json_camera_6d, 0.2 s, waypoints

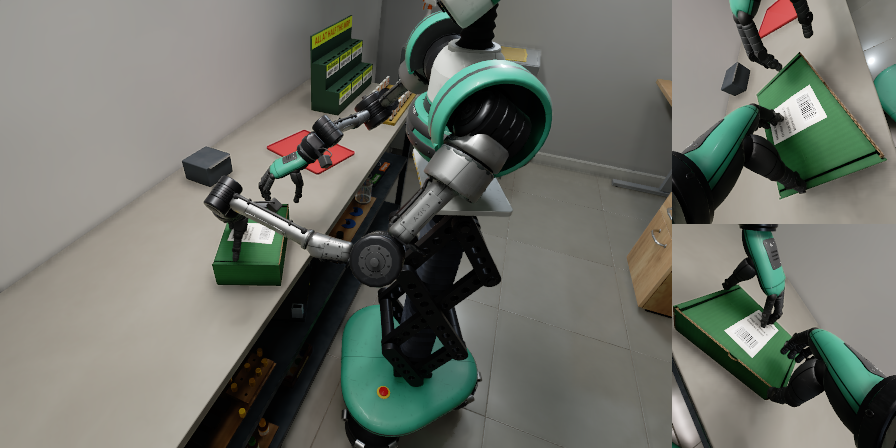R -145 -69 1049, -13 77 63, -98 1 -21, 58, tips 15 10 125, 21 84 126, 4 84 125, -12 83 122, -27 84 110. L -242 42 969, -14 81 57, 6 58 -81, 96, tips 15 12 123, 21 -105 125, 4 -106 125, -13 -107 122, -28 -104 102. Base. Camera 1594, 3 -77 -63
{"right": {"position": [-0.145, -0.069, 1.049], "rotation": [0.171, 0.643, -0.746, -0.977, 0.012, -0.214], "gripper": 0.058, "thumb": [0.015, 0.010, 0.125], "index": [0.021, 0.084, 0.126], "middle": [0.004, 0.084, 0.125], "ring": [-0.012, 0.083, 0.122], "little": [-0.027, 0.084, 0.110]}, "left": {"position": [-0.242, 0.042, 0.969], "rotation": [0.989, 0.073, 0.131, 0.065, 0.582, -0.811], "gripper": 0.096, "thumb": [0.015, 0.012, 0.123], "index": [0.021, -0.105, 0.125], "middle": [0.004, -0.106, 0.125], "ring": [-0.013, -0.107, 0.122], "little": [-0.028, -0.104, 0.102]}, "base": [0.000, 0.000, 0.000]}

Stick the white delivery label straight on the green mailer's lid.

{"right": {"position": [-0.141, -0.114, 1.099], "rotation": [0.277, 0.631, -0.725, -0.954, 0.087, -0.288], "gripper": 0.059, "thumb": [0.015, 0.010, 0.125], "index": [0.021, 0.084, 0.126], "middle": [0.004, 0.084, 0.125], "ring": [-0.012, 0.084, 0.122], "little": [-0.027, 0.087, 0.110]}, "left": {"position": [-0.238, 0.036, 0.965], "rotation": [0.989, 0.080, 0.124, 0.056, 0.575, -0.816], "gripper": 0.096, "thumb": [0.015, 0.012, 0.123], "index": [0.022, -0.107, 0.124], "middle": [0.004, -0.105, 0.125], "ring": [-0.013, -0.107, 0.122], "little": [-0.028, -0.104, 0.103]}, "base": [0.000, 0.000, 0.000]}
